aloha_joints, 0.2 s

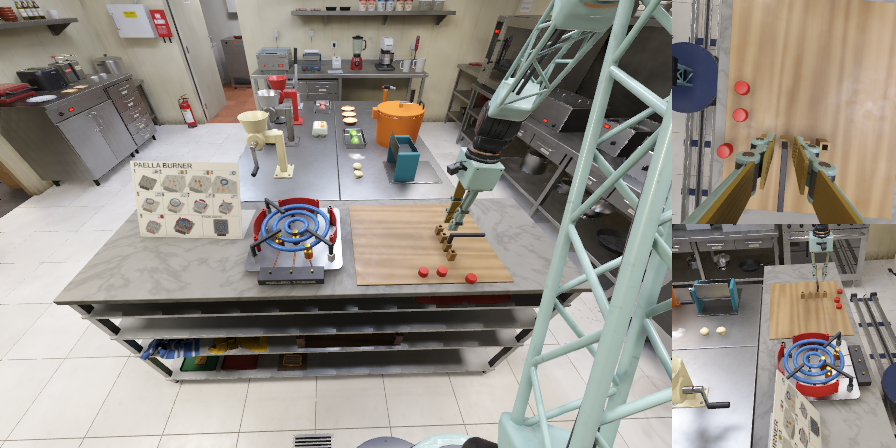R joints 18 32 110 4 38 -108, 701 -209 159, 0 4 -100, 100 -6 0, 28. Torso joints 169. Camera 63 208 726, 75 -2 -67, -3 -100 0
[0.320, 0.562, 1.924, 0.061, 0.665, -1.877, 0.16, 0.169]

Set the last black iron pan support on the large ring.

[0.355, 0.591, 1.911, 0.033, 0.637, -1.945, 0.16, 0.169]
